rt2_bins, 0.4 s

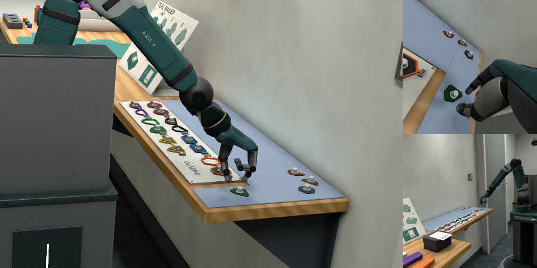R -17 -460 47, -1 -4 -100, -19 -98 4, 12, tips 15 27 124, 15 66 126, 7 43 74. Base. Camera -1321 207 653, 87 -37 -33, -36 -93 11

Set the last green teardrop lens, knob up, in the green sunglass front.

0 132 120 125 128 128 130 223 128 128 128 128 128 128 128 128 128 128 128 128
